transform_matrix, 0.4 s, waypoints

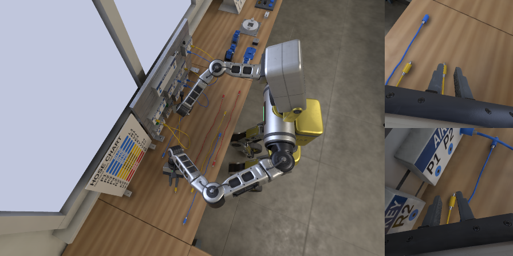R 565 -177 53, 24 -60 -77, -93 -37 0, 30. L 515 332 79, 4 64 -77, 100 -7 0, 22. Base. Camera 329 456 1155, 11 -39 -91, -99 -14 -6
right matrix: 0.287 -0.927 0.241 0.565 -0.710 -0.375 -0.596 -0.177 0.643 0.001 -0.766 0.053; gripper: 0.030
left matrix: 0.052 0.998 0.041 0.515 0.763 -0.067 0.643 0.332 0.644 -0.002 -0.765 0.079; gripper: 0.022
base: 0.000 0.000 0.000

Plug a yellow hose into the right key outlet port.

right matrix: 0.275 -0.934 0.230 0.564 -0.715 -0.358 -0.600 -0.176 0.643 0.001 -0.766 0.048
left matrix: -0.044 0.998 -0.041 0.512 0.762 0.060 0.645 0.340 0.646 -0.003 -0.763 0.048
